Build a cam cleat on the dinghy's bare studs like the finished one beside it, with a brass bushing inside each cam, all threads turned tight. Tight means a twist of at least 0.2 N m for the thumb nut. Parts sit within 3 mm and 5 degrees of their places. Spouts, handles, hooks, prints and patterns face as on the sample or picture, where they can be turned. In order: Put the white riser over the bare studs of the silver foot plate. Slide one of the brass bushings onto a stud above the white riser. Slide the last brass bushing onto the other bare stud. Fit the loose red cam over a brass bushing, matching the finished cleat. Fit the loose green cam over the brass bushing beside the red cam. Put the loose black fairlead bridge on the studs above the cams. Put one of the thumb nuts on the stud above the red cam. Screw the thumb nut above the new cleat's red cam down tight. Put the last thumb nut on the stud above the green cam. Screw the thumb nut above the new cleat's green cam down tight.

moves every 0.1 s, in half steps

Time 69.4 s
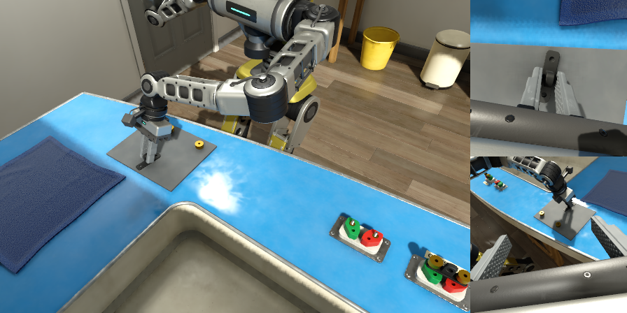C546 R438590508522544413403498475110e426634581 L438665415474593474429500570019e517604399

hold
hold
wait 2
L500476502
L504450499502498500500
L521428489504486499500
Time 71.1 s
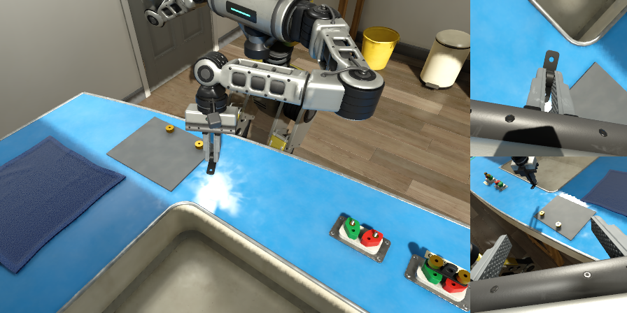C546 R438590508522544413403498475110e426634581 L489644392495597475400498509010e559594388

L605500452501462494500
L605500452501462496500
L605500452499464496500
L605500452499464496500
L603500452499464496500
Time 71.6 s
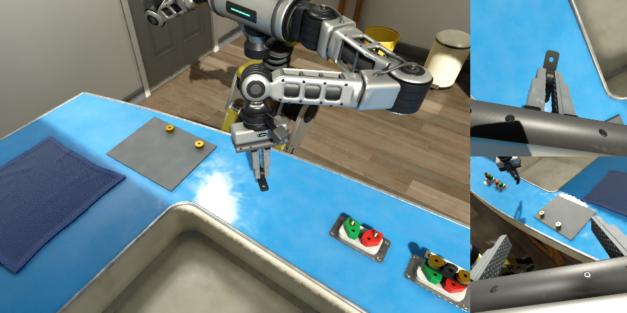C546 R438590508522544413403498475110e426634581 L517644379507597477403501474010e583596393

L603500452497464496500
L605500452495464495500
L605500452495462495500
L603502452496462497500
L603506452494464497500
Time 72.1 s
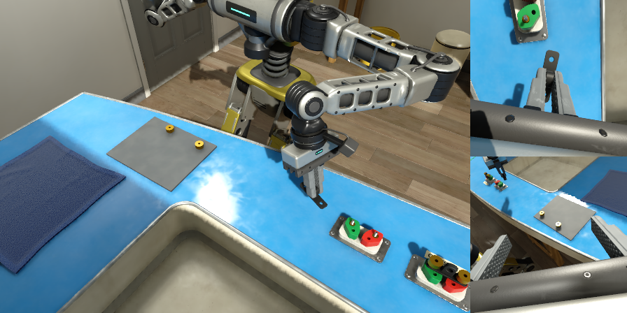C546 R438590508522544413403498475110e426634581 L546644366519596478418502442010e601597404

L603512452491466495500
L599522453491466495500
L593530457493466495500
L570534468494472497500
L544532480494482497500
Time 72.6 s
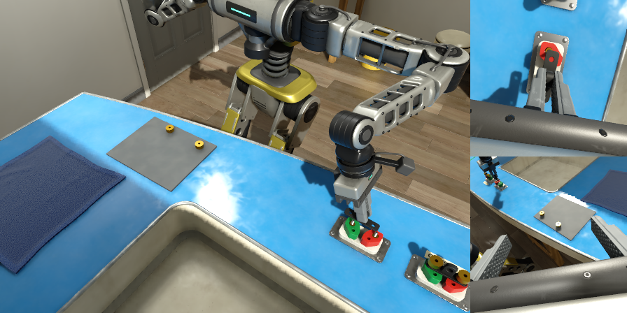C546 R438590508522544413403498475110e426634581 L568651355528594479437501422010e609596412

L519518489496492499500
L506506497
hold
hold
hold
L500504500
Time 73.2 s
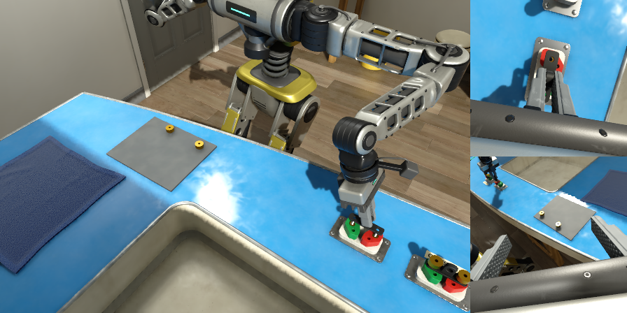C546 R438590508522544413403498475110e426634581 L570653354529593478440500420010e610596412

L500508500
L500512500
L500512500
L500512500
L500512500
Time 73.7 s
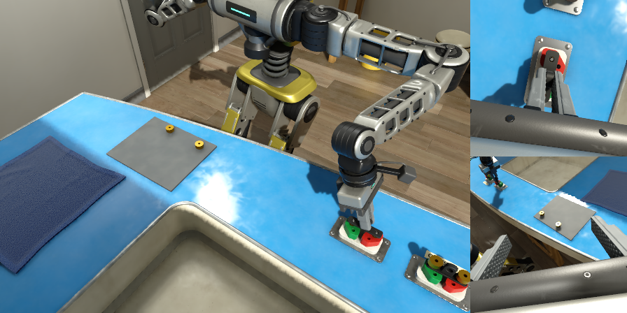C546 R438590508522544413403498475110e426634581 L570656354529593478440500420010e610596412

L500512500
L500510500
L500506500
hold
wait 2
L498500500
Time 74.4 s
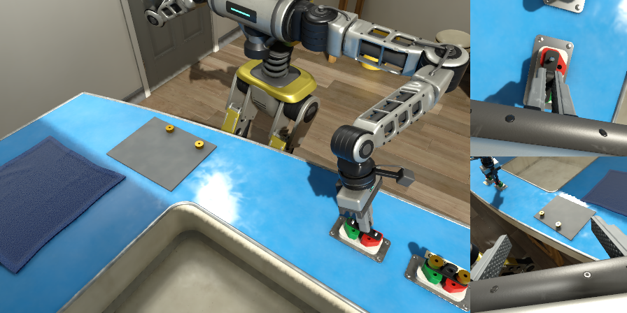C546 R438590508522544413403498475110e426634581 L570658354529593478440500420010e610597412

L498502502
hold
hold
L500502502502500500510
L500502502502500500508
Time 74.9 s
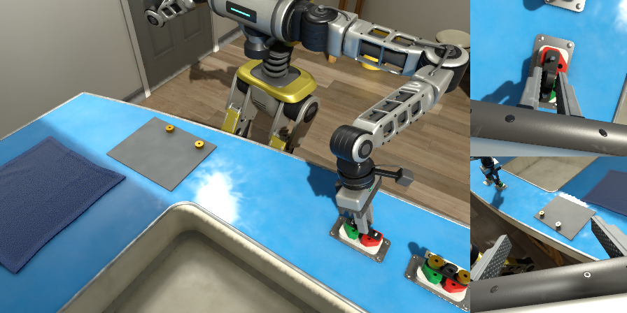C546 R438590508522544413403498475110e426634581 L570658354529593478440500420020e610597412

L500500500
hold
hold
hold
hold
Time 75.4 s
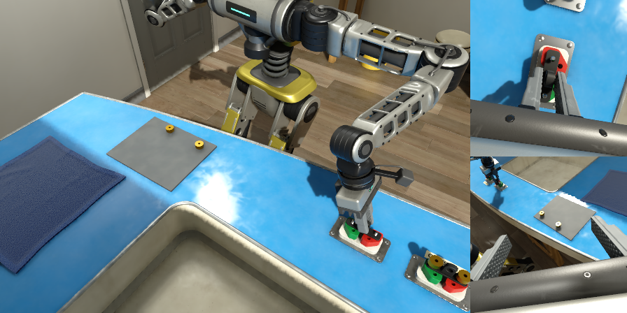C546 R438590508522544413403498475110e426634581 L570658354529593478440500420018e609597412

L500478500
L498458500
L489452510500502502500
L472458520501506506517
L446468535500510512500
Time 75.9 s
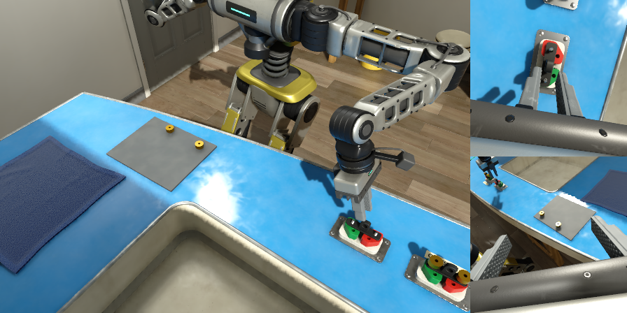C546 R438590508522544413403498475110e426634581 L566648357525594477438498422035e610596412

L424478550498512518500
L413488560497514523500
L411494560493516525500
L409498560493516525500
L409500562493514523500
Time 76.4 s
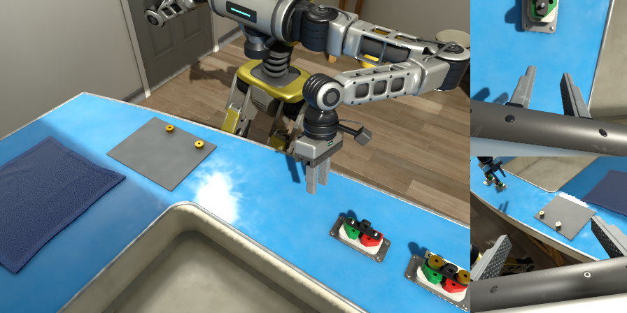C546 R438590508522544413403498475110e426634581 L542646374502596470430480432035e610596412

L409500562495514521500
L411500562496514519500
L411500562498514514500
L414500564501514510500
L416500564505514505500e428504445
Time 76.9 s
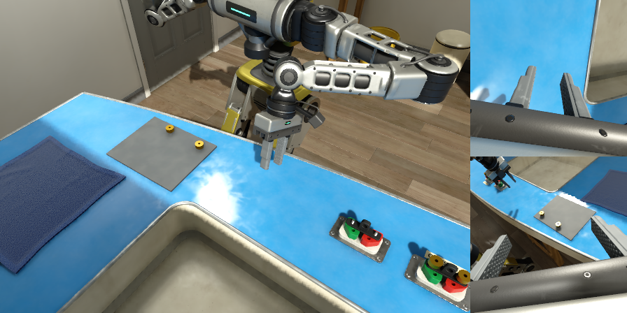C546 R438590508522544413403498475110e426634582 L518646391485594470425469442035e600597403

L416500566506514501500e412500441
L416502566510512497500e393498441
L418502565513512490500
L420502567515512488500
L420506569517512488500
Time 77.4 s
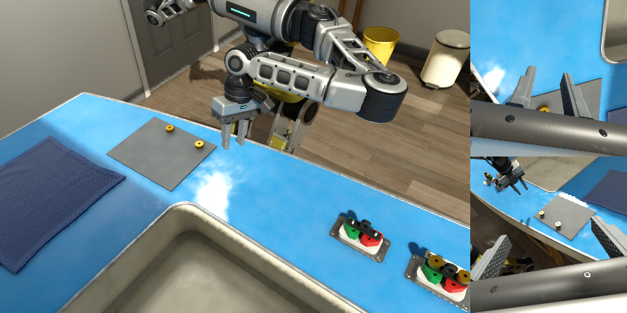C546 R438590508522544413403498475110e426634582 L496646409489598481417481448035e571597389

L420512567518512485500
L420518567520512485500
L424528565519510487500e394512506
L433536559515510492500e407512514
L451538543512510496500e437518514
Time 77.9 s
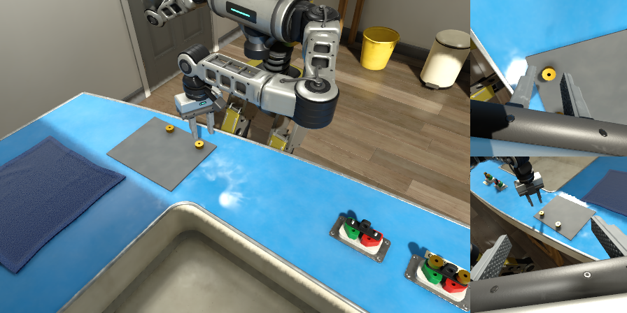C546 R438590508522544413403498475110e425634582 L477652425499600497411498454035e540600389

L469534524508506499500
L485520510
hold
hold
hold
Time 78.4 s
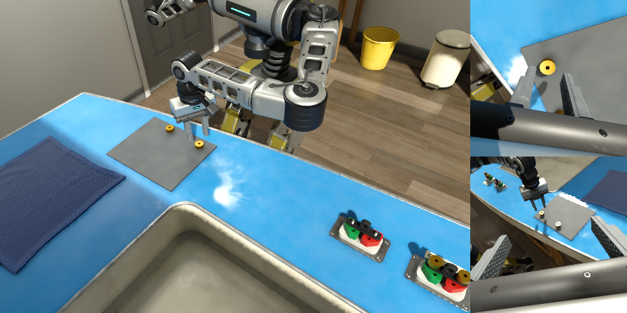C546 R438590508522544413403498475110e426634581 L473657428500600500410500456035e535603391

L500498500500502500500
hold
L502506500
L504518497
L504530497
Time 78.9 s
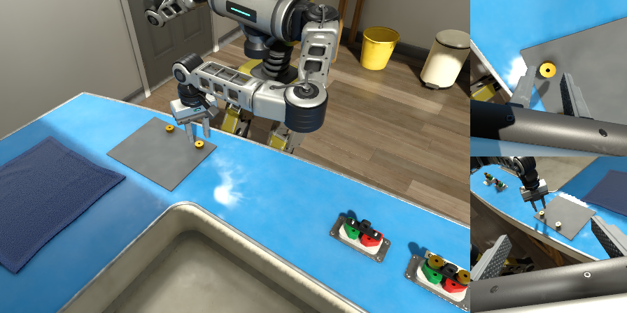C546 R438590508522544413403498475110e426634581 L474659428500600500410500457035e536604391

L502536498
L502534498
L500526500
L500516500
hold
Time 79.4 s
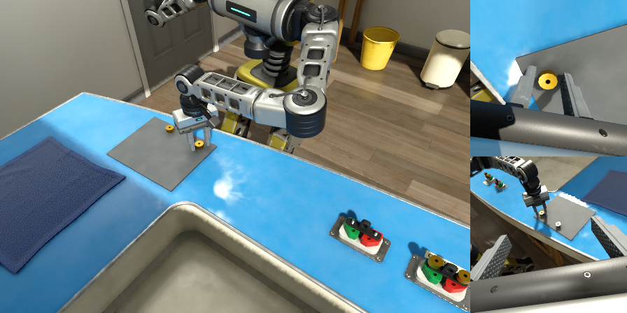C546 R438590508522544413403498475110e426634581 L474666428500600500410500457035e536608391

hold
L500500500500500500465
hold
hold
hold
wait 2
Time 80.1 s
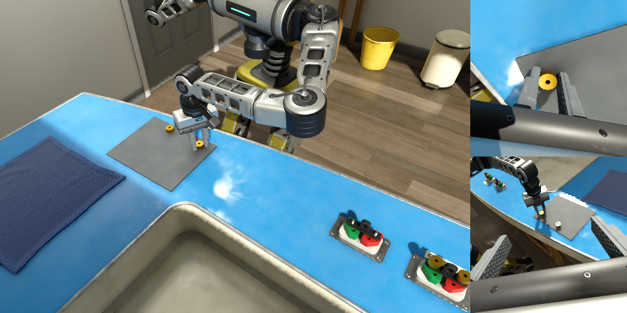C546 R438590508522544413403498475110e426634581 L474666428500600500410500457024e536608391

L500476500
L502450498500498500500
L515430488500488500500
L533422477500478500500
L557432458500472500500
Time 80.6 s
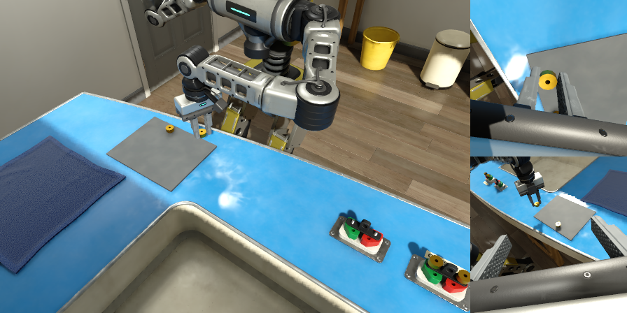C546 R437590508522544413403498475110e426634581 L477652425499600500414499450024e540601389

L574452446500472500500
L582472437500472500500
L588484434500470498500
L588492434500470498500
L588498436502472500500
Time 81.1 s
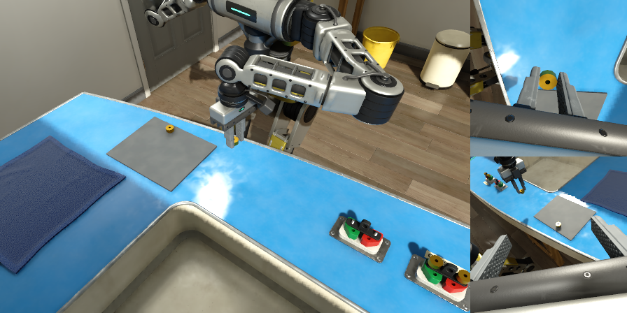C546 R438590508522544413403498475110e426634581 L499645408499600500431499428024e569598389

L588500434500472500500
L588500434500470498500
L588500434500470498500
L588500434500472500500
L588500432500472500500
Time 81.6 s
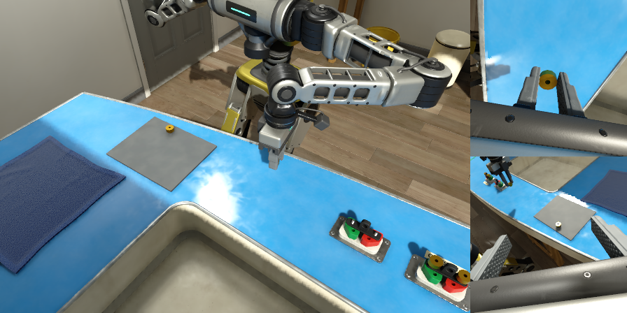C546 R438590508522544413403498475110e426634581 L526645389499600501455500411024e595597400

L588500432500470500500
L588500434498470498500
L588500434498472498500
L588502434500472500500e537500533
L588502434500470500500e528502529
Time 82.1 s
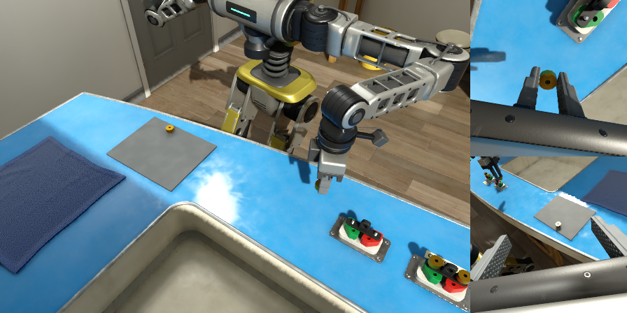C546 R438590508522544413403498475110e426634581 L550645370499600500481500402024e609596411

L588506434500470498500e521500521
L586512434500472498500e514498514
L584522434498472500500e509500509
L579530441498472500500e502500502
L559534456498478498500e500502498
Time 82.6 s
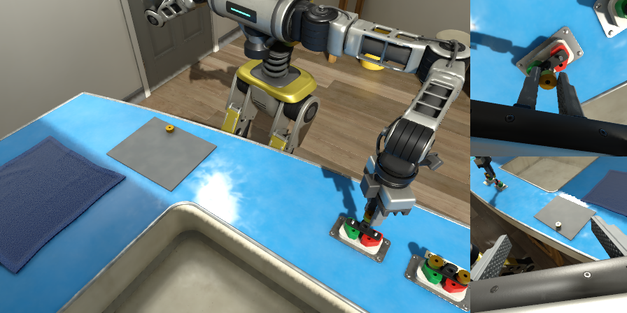C546 R438590508522544413403498475110e426634581 L573650353499600500508500400024e612596414

L537532473500486498500
L514520486500492500500
hold
L500500500
hold
hold
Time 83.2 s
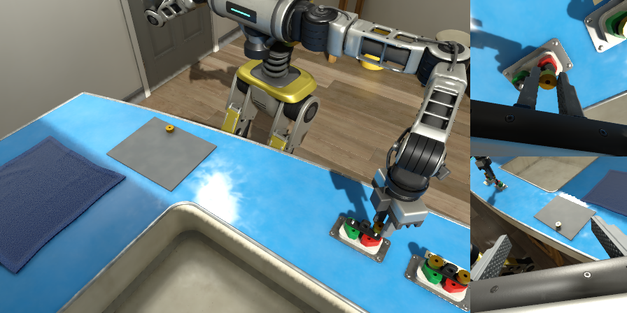C546 R438590508522544413403498475110e426634582 L576654351500600500513500401024e612596414

L498504500
L498510502
L500512502
L500510500
L500510500
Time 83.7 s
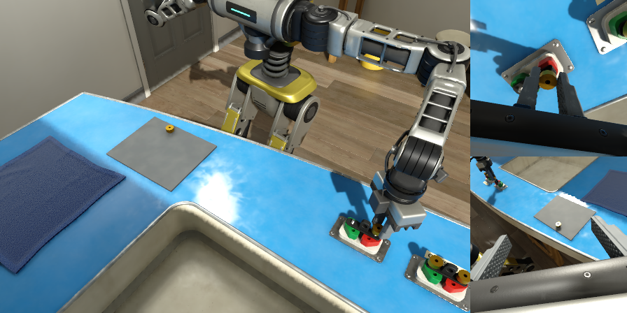C546 R438590508522544413403498475110e426634582 L576656351500600500513500401024e612596414

L500510500
hold
hold
hold
L500500500500508500504
L500500498500544500500
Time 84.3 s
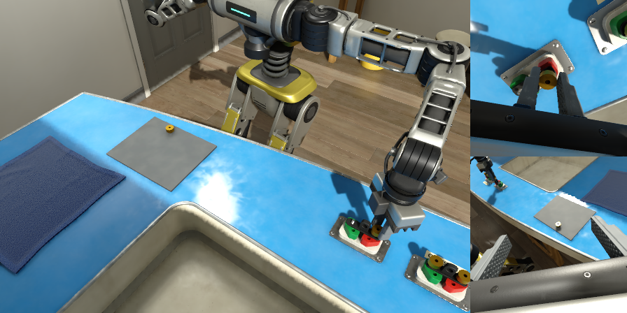C546 R438590508522544413403498475110e426634582 L576657351500600500511500401024e611596414

L500500498500584500500
L497500496500604500500
L497500496500608500500
L496500499500608500500
L496500499500606500500
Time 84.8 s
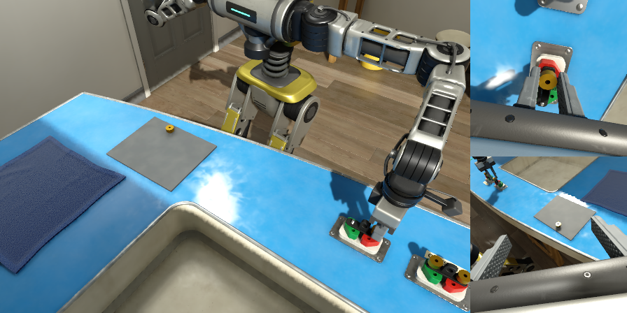C546 R438590508522544413403498475110e426634582 L576657350500600500429500430024e611596413

L496500501500606500500
L496500501500592502510
L498500502500518502504
L502500502500436500500e504506501
L504500501500396500500
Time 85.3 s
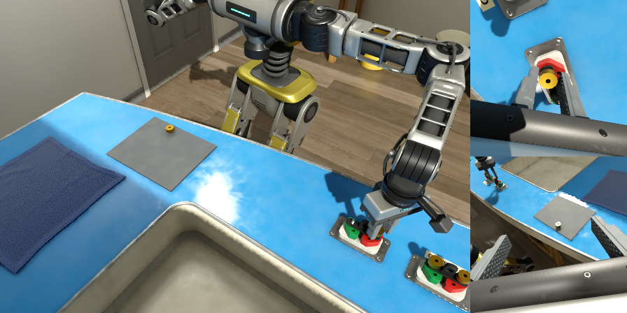C546 R438590508522544413403498475110e425634582 L575657350500600500409500458028e610596413

L504500501500388500500
L503498504500388500500
L503500504500388500500
L503500504500388500500
L501500504502404500489
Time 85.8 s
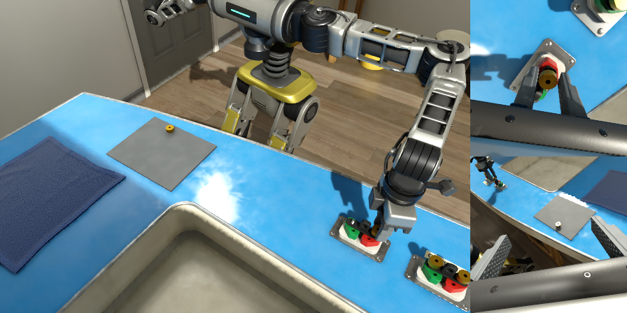C546 R438590508522544413403498475110e425633582 L576657351500600499490499400028e611595414

L498500500502482500500
Re502500500 L498500498500564500500e498508498
L497500496500604500500
L497500496500612500500
L500500498500612500500
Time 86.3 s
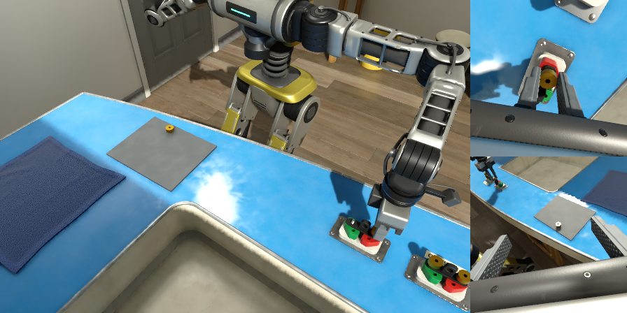C546 R438590508522544413403498475110e425634582 L576657350500600500447500415023e611596413

L498500498500612500500
L498500498500612500500
L498500498500596500510
L500500500500518500505
L502500502500436500500
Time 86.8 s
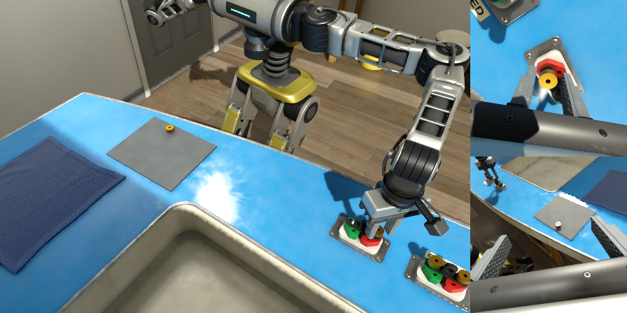C546 R438590508522544413403498475110e425634582 L575657350500600500402500480033e610596412

L502502502500398500500
L502500502500390500500e504504503
L503500504500388500500
L503500504500388500500
L503500504500388500500
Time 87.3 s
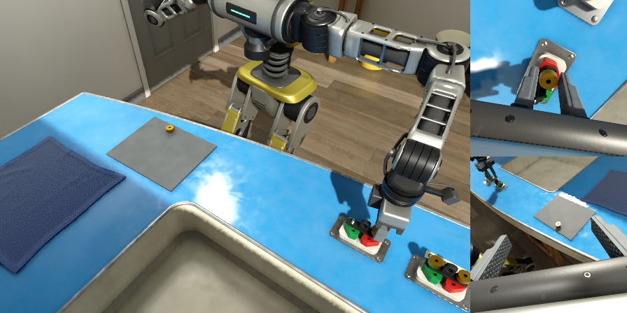C546 R438590508522544413403498475110e425633582 L576657351500600500470500405028e611596413

L500500502500404500490
L500500500500480500500
L500500498500564500500
L499500496500604500500
L497500496500612500500
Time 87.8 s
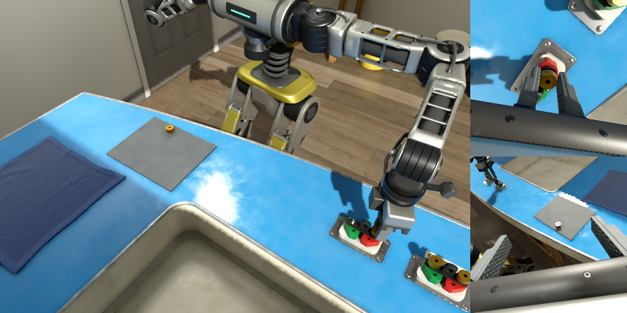C546 R438590508522544413403498475110e425633582 L576657350500600500466500406024e611595413

L498500498500612500500
Re502500500 L498500498500612500500e498508498
L496500499500612500500
L496500501500596500510
L500500500500518500504
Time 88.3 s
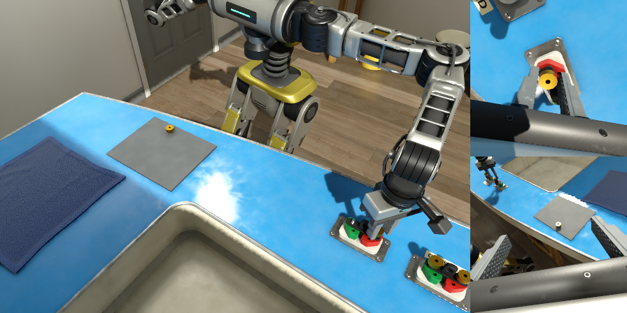C546 R438590508522544413403498475110e425633582 L575657350500600500404500471028e610596413

L502500502500436500500
L504500501500396500500
L502500502500390500500
L503500504500388500500
L503500504500388500500
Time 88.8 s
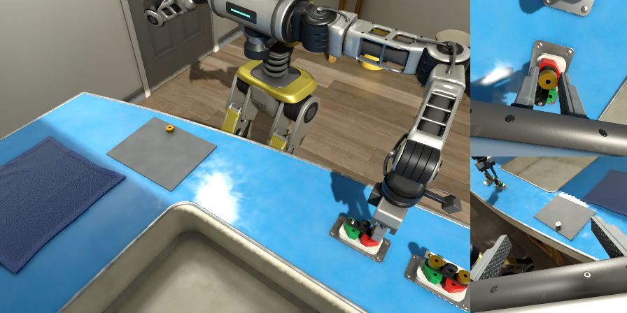C546 R438590508522544413403498475110e425633582 L576658350500600500451500413028e611596413

Re502500500 L503500504500388500500e504504503
L501500504500404500490
L498498500500482500500
L500500498500564500500
L499500496500604500500
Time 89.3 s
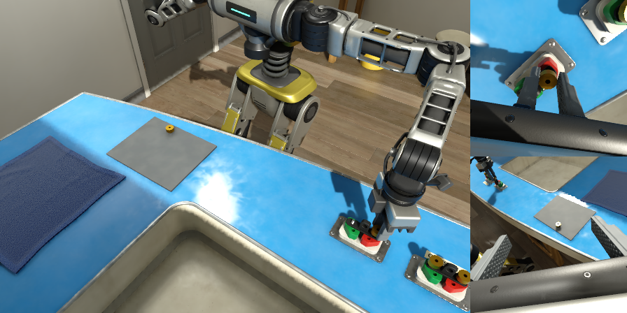C546 R438590508522544413403498475110e426634582 L576657351500600500486500401024e611596414

L497500496500612500500
L498500498500612500500
L498500498500612500500
L496500499500612500500
L496500501500596500510
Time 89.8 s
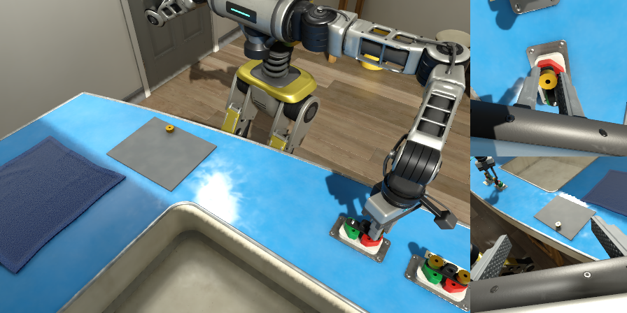C546 R438590508522544413403498475110e426633582 L575657350500600500412500453024e610596413

L500500500500518500504
Re500500498 L502500502500436500500e503506504
L504500501500396500500
L502500502500388500500
L503500504500388500500
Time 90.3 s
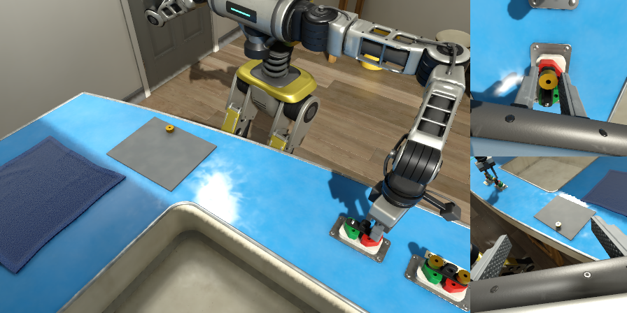C546 R438590508522544413403498475110e426634582 L576658350500600500434500425028e611596413

L501500504500390500500
L503500504500388500500
L501500504500396500500
L500500502500434500500
hold
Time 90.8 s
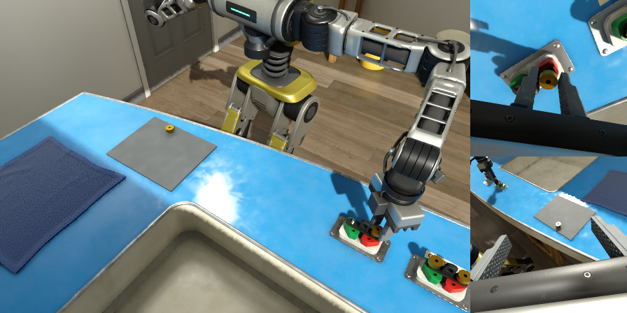C546 R438590508522544413403498475110e426634582 L576657351500600500518500402028e611595414

hold
hold
hold
L500500500500508500489
L500500498500546500500
L500500498500588500500e500506498
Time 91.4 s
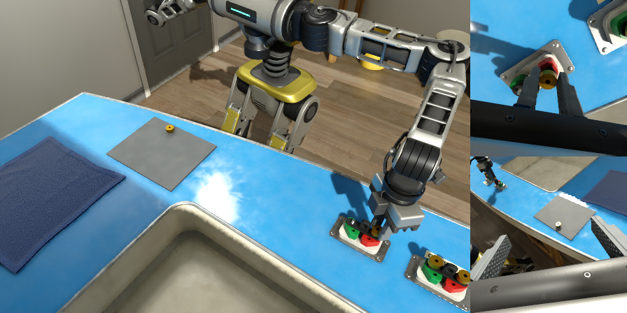C546 R438590508522544413403498475110e426634582 L576657351500600500505500400024e611595414

L499500496500608500500
L497500496500610500500
L498500498500610500504
L498500498500612500500
L496500499500612500500
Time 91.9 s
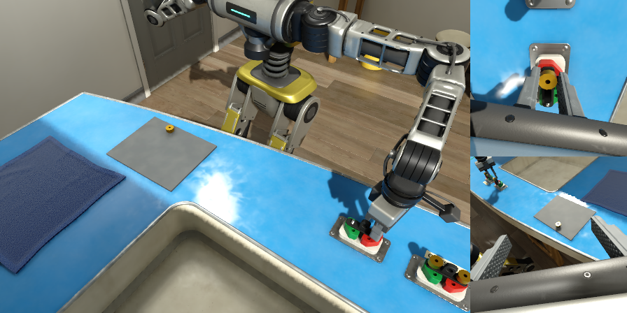C546 R438590508522544413403498475110e425633582 L576658350500600500417500444024e611596413

L496500501500596500510
L500500500500520500504
L502500500500436500500
Re502500500 L504500501500396500500e504506503
L504500503500390500500
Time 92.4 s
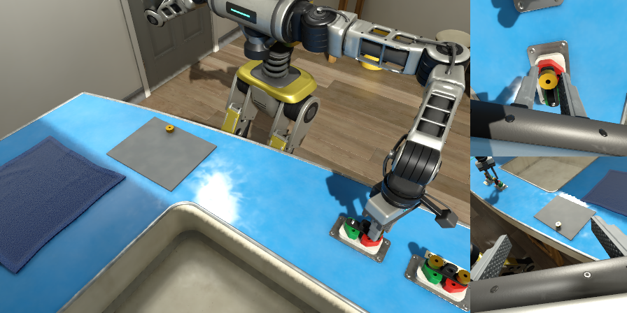C546 R438590508522544413403498475110e425633582 L576658350500600500420500440028e611596413

L503500504500388500500
L503502504500388500500
L501500504500388500500
L501500504500404500489
L500500500500482500500
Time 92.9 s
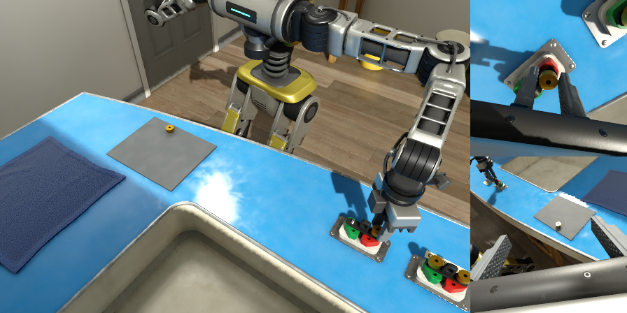C546 R438590508522544413403498475110e426634582 L576658351500600500499500400028e611596414

L500500498500564500500
L499500496500604500500
L497500496500612500500
L498500498500612500500
Re500500498 L498500498500610500500e497508496
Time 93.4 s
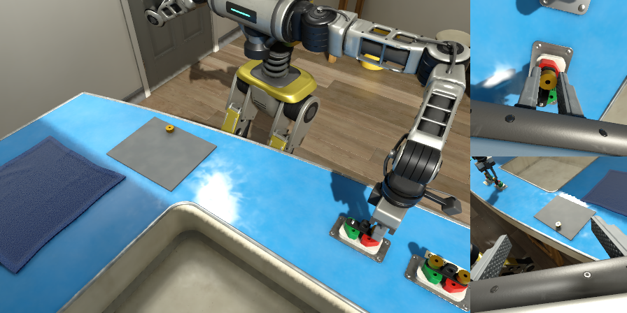C546 R438590508522544413403498475110e426633582 L576658350500600500430500428023e611595413

L496500499500610500500
L496500501500596500510
L500500502500520500505
L502498502500438500500
L502498500500396500500
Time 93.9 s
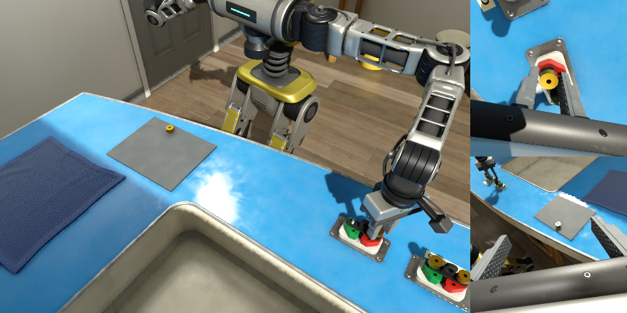C546 R438590508522544413403498475110e426634582 L576658350500600500409500459028e611596413

L502500502500388500500
L503500504500388500500
L503500504500388500500
L503500504500388500500
L501500504500404500490e504504501
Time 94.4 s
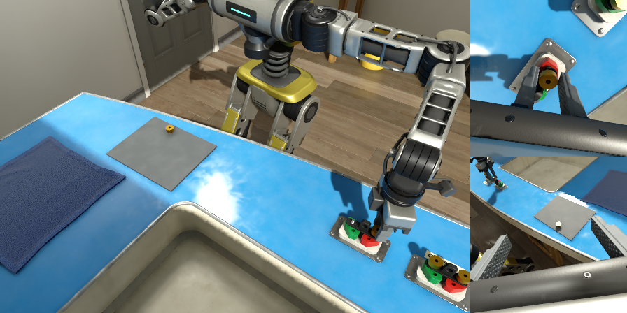C546 R438590508522544413403498475110e426634582 L576658351500600500490500400028e611595414

L500500500500482500500
L500500498500564500500
L499500496500604500500
L497500496500612500500
L498500498500612500500
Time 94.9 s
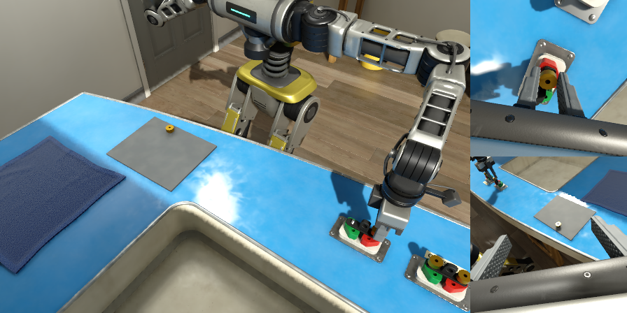C546 R438590508522544413403498475110e425633582 L576658350500600500447500415024e611596413

L498500498500612500500
L496500499500612500500
L496500501500596500510
L500500500500518500504
Re502500500 L502500502500436500500e502506502
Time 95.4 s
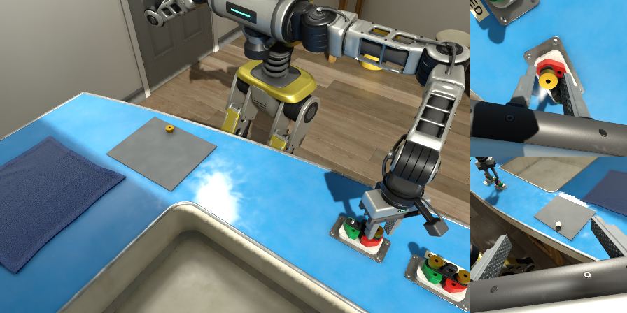C546 R438590508522544413403498475110e425634582 L575658350500600500403500475029e610595413

L504500501500396500500
L502500502500390500500
L503502504500388500500
L501500504500388500500
L503500504500388500500
